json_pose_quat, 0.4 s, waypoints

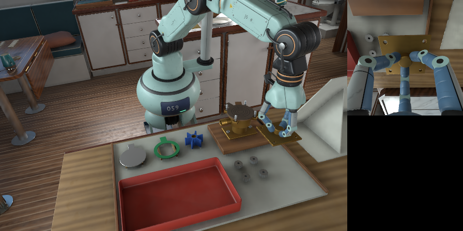R 589 180 137, -1 0 -100, 51 86 0, 19, tips 0 -17 145, 16 9 145, -15 8 145. Base. Camera 1073 -208 593, -81 15 -56, 24 97 -8
{"arm": {"position": [0.589, 0.180, 0.137], "rotation": [0.006, -0.267, -0.964, -0.001], "gripper": 0.019, "thumb": [0.000, -0.017, 0.145], "index": [0.016, 0.009, 0.145], "middle": [-0.015, 0.008, 0.145]}, "base": [0.000, 0.000, 0.000]}

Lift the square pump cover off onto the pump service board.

{"arm": {"position": [0.610, 0.186, 0.050], "rotation": [0.003, -0.267, -0.964, -0.002], "gripper": 0.004, "thumb": [0.000, 0.004, 0.133], "index": [-0.013, -0.008, 0.124], "middle": [0.013, -0.007, 0.125]}}
